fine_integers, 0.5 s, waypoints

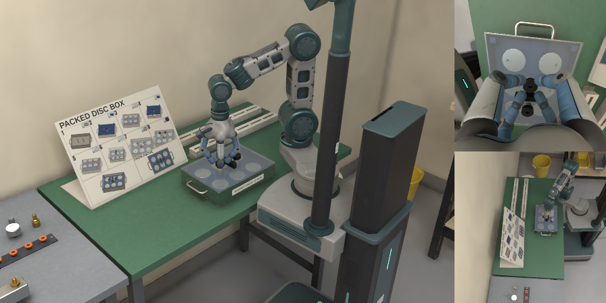R 366 121 106, 0 0 -100, 71 -70 0, 31, tips 0 -25 158, 25 0 157, 0 25 158, -24 0 157. Base. Camera -650 1221 1022, 57 -64 -51, -74 -67 0
36567,12145,10627,28956,12131,28,3086,0,-2469,15778,2450,0,15720,0,2517,15797,-2408,0,15718,0,0,0

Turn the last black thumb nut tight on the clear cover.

36635,12187,10623,17605,26000,28,2949,0,-2420,15718,2430,0,15720,0,2463,15803,-2492,0,15714,-2,5,0
